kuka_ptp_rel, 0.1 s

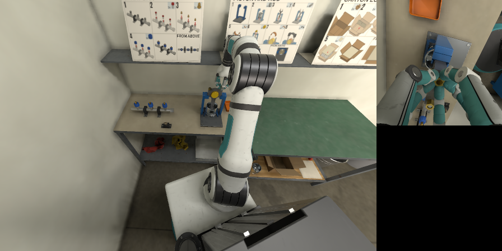R joints 28 29 76 0 75 -146, 601 -283 270, 0 -1 -100, -48 88 -1, 13, tips 0 -14 146, 13 -4 146, 9 12 146, -9 12 146, -14 -5 146. Torso joints 613. Base. Camera 13 160 771, 57 -20 -80, -33 -94 0

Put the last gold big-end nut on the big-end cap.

PTP_REL {A1 0.00, A2 0.09, A3 0.25, A4 0.00, A5 -0.34, A6 0.00}
GRIP(0.0)
SET_index({index_x 0.7, index_y 1.2, index_z 0.9})
SET_middle({middle_x -0.7, middle_y 0.9, middle_z 0.0})
